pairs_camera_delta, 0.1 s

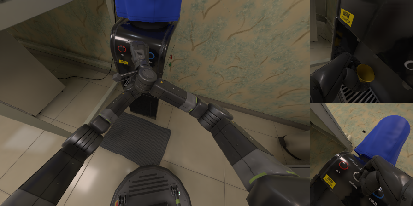R -97 -250 510, -20 -39 90, -8 -91 -41, 0, tips 21 44 80, 17 48 124, 6 44 74, -10 40 66, -22 38 60. L -95 -192 733, 51 -31 80, 78 55 -29, 36, tips 15 -8 124, 15 -76 126, 6 -42 67, -10 -41 61, -21 -40 55. Base. Head -8 38. Camera 1113, 5 -52 -85

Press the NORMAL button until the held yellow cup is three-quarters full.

R: position x=+2 y=-3 z=+4 thumb thumb_x=+0 thumb_y=+0 thumb_z=-1 index index_x=+0 index_y=+1 index_z=+0 middle middle_x=+0 middle_y=+0 middle_z=+0 ring ring_x=+0 ring_y=+0 ring_z=+0 little little_x=+0 little_y=+0 little_z=+1 | L: position x=+0 y=+0 z=+0 grip=-14 thumb thumb_x=+0 thumb_y=-5 thumb_z=+0 index index_x=+1 index_y=+5 index_z=-1 middle middle_x=+0 middle_y=+0 middle_z=+0 ring ring_x=+0 ring_y=+1 ring_z=+0 little little_x=+0 little_y=+0 little_z=+0 | base forward=+0 left=+0 turn_left=+0.0 | head pan=+0.1 tilt=+0.0
